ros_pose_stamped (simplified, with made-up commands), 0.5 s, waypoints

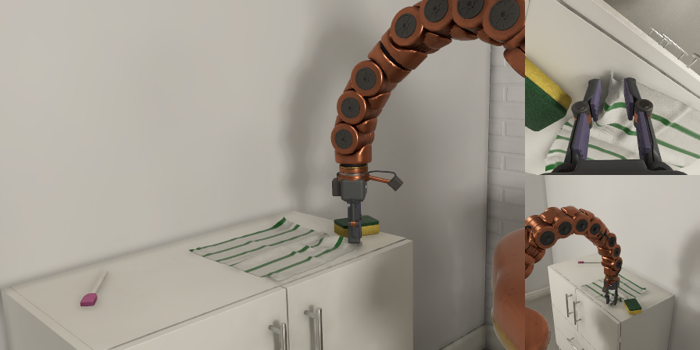R 396 440 31, 0 0 -100, -99 17 0, 28. Camera -959 518 449, 98 9 -20, 8 -100 -5
pose: {position: {x: 0.3959, y: 0.4399, z: 0.0313}, orientation: {x: -0.646, y: 0.764, z: -0.002, w: 0.001}}
gripper: {position: 0.0276}

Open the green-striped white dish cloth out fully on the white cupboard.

pose: {position: {x: 0.3956, y: 0.4392, z: 0.0181}, orientation: {x: -0.644, y: 0.765, z: -0.003, w: 0.001}}
gripper: {position: 0.0000}
